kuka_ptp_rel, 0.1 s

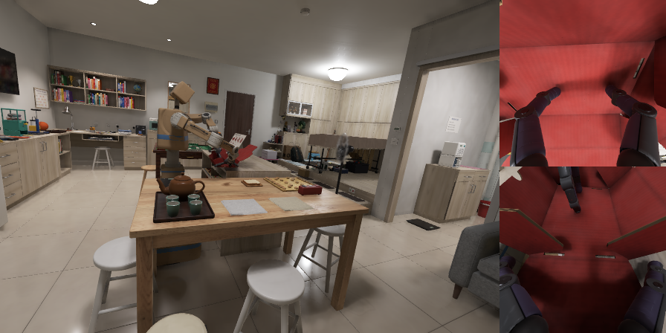R joints 66 39 -87 77 -39 28 129, 442 -117 7, 3 82 -57, 100 -2 2, 126, tips 0 -102 126, 0 102 129. L joints 104 -7 -122 88 -58 -4 93, 430 45 19, 28 -2 -96, 3 100 -1, 71, tips 0 44 146, 0 -43 147. Torso joints 456. Base. Camera -91 -1855 386, 39 90 -19, 92 -38 9

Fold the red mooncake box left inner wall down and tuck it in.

R: PTP_REL {A1 -0.21, A2 -0.75, A3 0.17, A4 -0.10, A5 0.12, A6 -0.63, A7 0.25}
L: GRIP(80.3)
L: SET_index({index_x 0.0, index_y -1.4, index_z -0.6})
